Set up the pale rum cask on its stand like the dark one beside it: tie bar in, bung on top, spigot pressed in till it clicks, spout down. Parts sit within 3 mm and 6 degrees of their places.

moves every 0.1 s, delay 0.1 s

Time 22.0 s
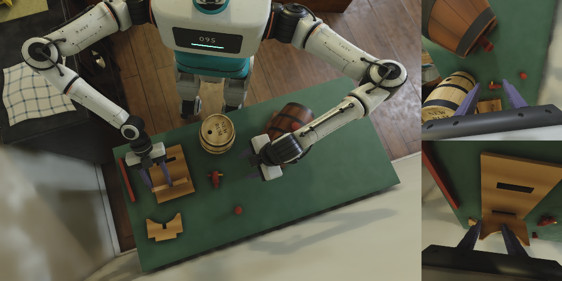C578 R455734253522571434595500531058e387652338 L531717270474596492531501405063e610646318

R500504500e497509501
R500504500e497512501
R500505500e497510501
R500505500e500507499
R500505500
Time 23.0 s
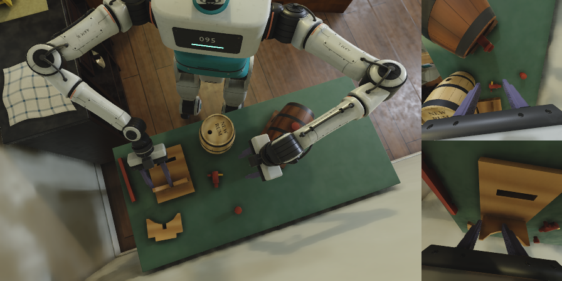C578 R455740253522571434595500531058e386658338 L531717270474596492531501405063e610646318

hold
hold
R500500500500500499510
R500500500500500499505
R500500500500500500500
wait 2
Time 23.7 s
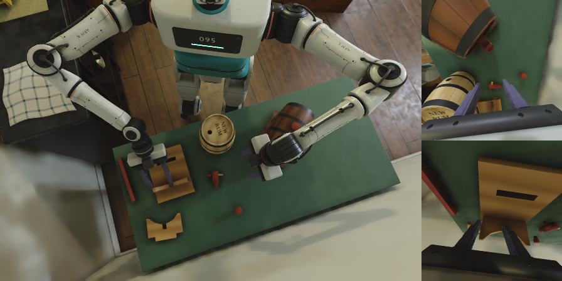C578 R454740253522571433595499531068e386659338 L531717270474596492531501405063e610646318

hold
hold
hold
R499495503
R498489506
R496481511
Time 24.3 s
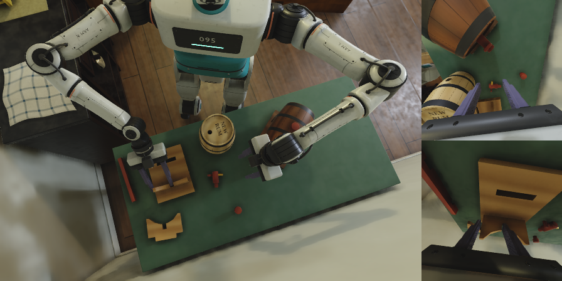C578 R454739253522571433595499531063e385658338 L531717270474596492531501405063e610646318

R496475513
R497468506500501500500
R501464497500502500500
R505462485500503500500e511474496
R509466474500503501500
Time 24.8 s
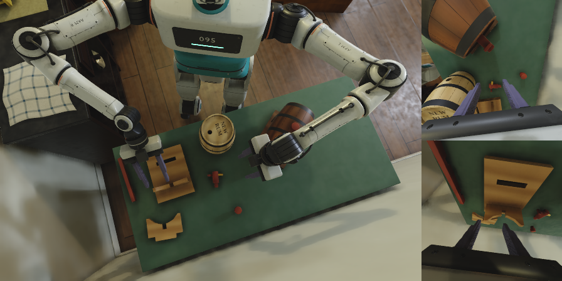C578 R453722256521571433596499529063e383650344 L531717270474596492531501405063e610646318

R512485466500503501500
R514507462500504500500
R513526464500504499500
R511536467499504500500
R510541470499503500500
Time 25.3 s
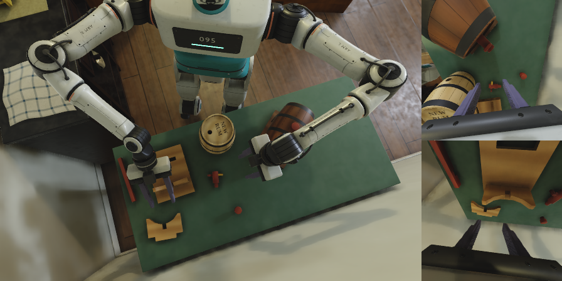C578 R460723237516571432597499522063e395647332 L531717270474596492531500405063e610646318

R510541472499503500500
R508535476499503500500
R506526482499503500500
R503514490
hold
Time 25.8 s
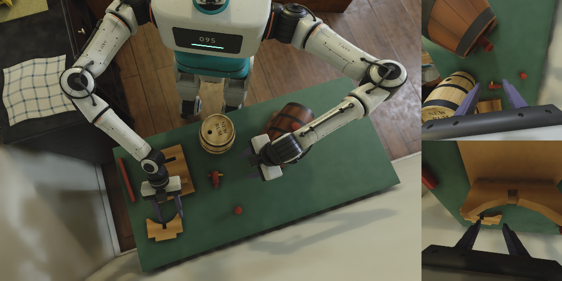C578 R464740225512571431599500517063e408660321 L531717270474596492531500405063e610646318

hold
hold
R500501500
R500501500
R500501500
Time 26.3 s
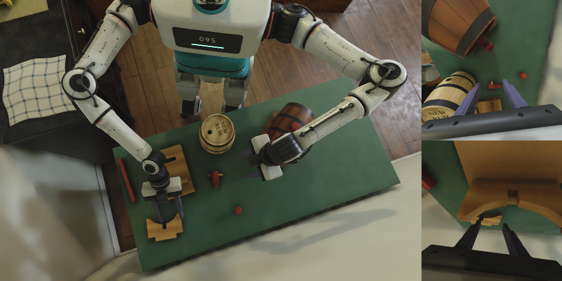C578 R464741224512570430599500517063e409662321 L531717270474596492531501405063e610646318

hold
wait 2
R500505496
R501510491
R502513488501500500500
R502513488
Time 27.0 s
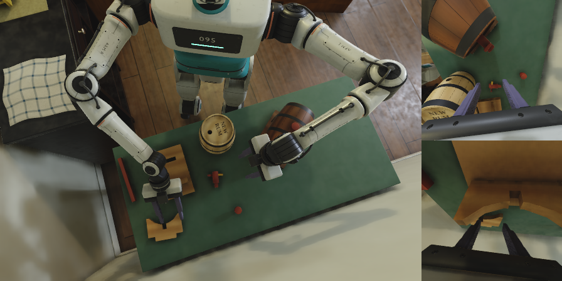C578 R464743222512571430599500517063e411663320 L531717270474596492531501405063e610646318

R501511489
R501509491
R502507494
R501504496
hold
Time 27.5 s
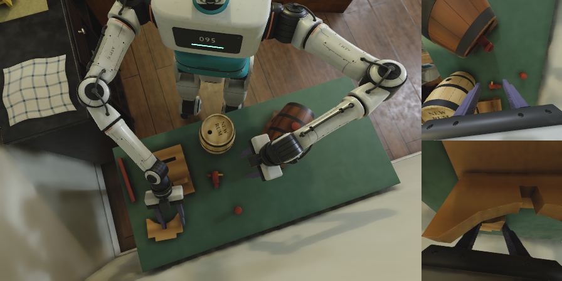C578 R465749217512571431599500517063e416668318 L531717270474596492531501405063e610646318

hold
R500500500500500500483
hold
hold
hold
hold
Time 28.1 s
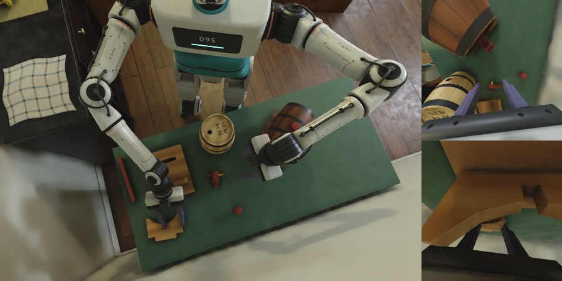C578 R465749217512571431599500517058e417668318 L531717270474596492531501405063e610646318

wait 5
R500492500
R499484500
R496477501500504496500
R492474503501508492500e488483505
R486476505502512487500
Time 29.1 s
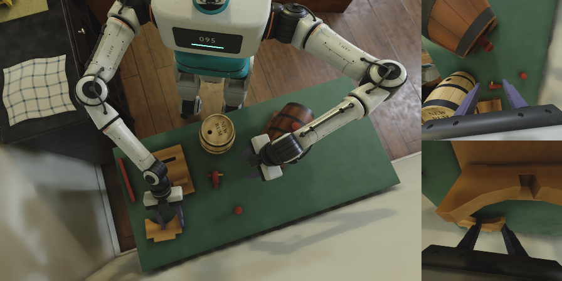C578 R465743217512571430599497515058e415665318 L531717270474596492531501405063e610646318

R482478506503515483500
R480480506504517482500
R480480506504517482500
R481480506503517482500
R481480507503517482500
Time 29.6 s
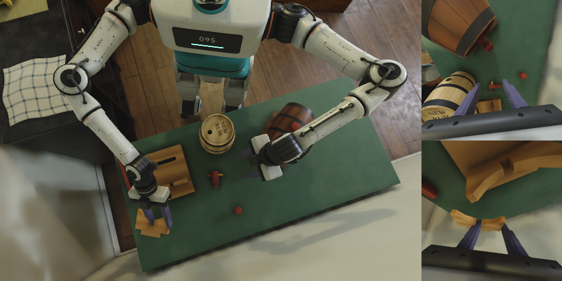C578 R456732220514571431595471489057e404660324 L531717270474596492531501405063e610646318

R483480509504517482500
R483481510504517482500
R484481511504517482500
R485480513504517483500
R486480515504517483500
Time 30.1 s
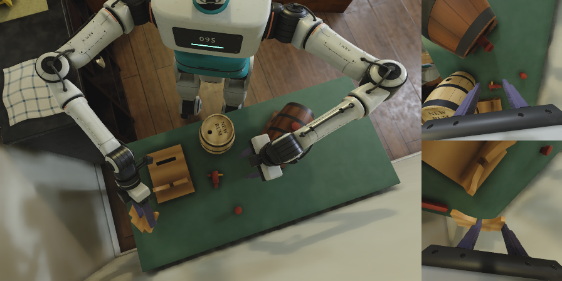C578 R446721225516571431568442456057e393658332 L531717270474596492531501405063e610646318

R487482517504517482500
R490484519504517482500
R492486521504517482500
R495489523504517482500e486498517
R497492525504517482500e487498517
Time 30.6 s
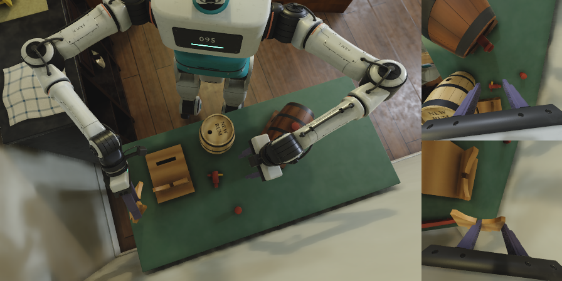C578 R440711235517570431527429435057e383657341 L531717270474596492531501405063e610646318

R500496527505517483500
R503499527505517482500
R504504527505517482500
R505507526505517482500
R506511525505517482500
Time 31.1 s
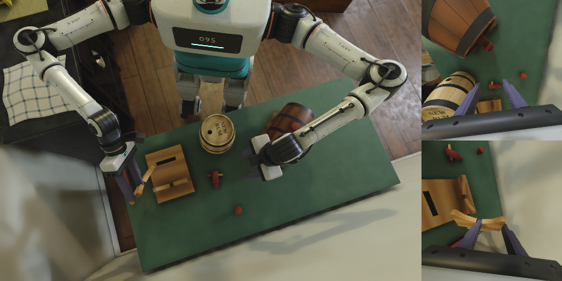C578 R440709249518570431481434427058e376658350 L531717270474596492531501405063e610646318

R506513524505517482500
R507515523505517482500
R506517522505517482500
R506518520505517482500
R506519520506517482500e496510508
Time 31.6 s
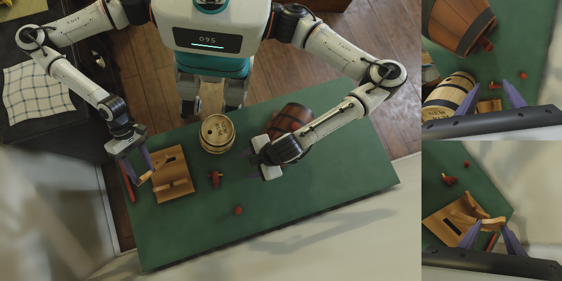C578 R443717262520570431439454436058e372664357 L531717270474596492531501405063e610646318

R505520519506517482500e497509507 Le500501500
R505521518506517482500
R505522517505517482500
R504521516505516483500
R503516513504512487500
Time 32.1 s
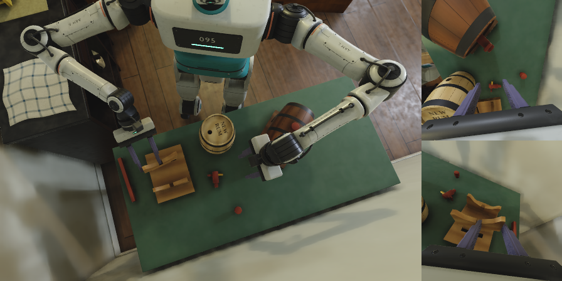C578 R446728272521570432411486457058e371671361 L531716270474596492531501405063e610646318

R502510508503508492500
R501505504502504496500
hold
hold
hold
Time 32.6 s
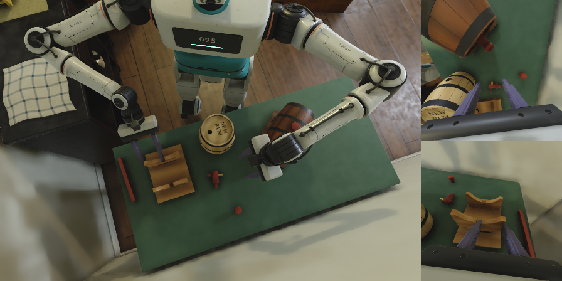C578 R447733276522571433405500470058e370674363 L531717270474596492531501405063e610646318

R500502500
R500504500
R500505501
R500505501
R500505500
R500505500
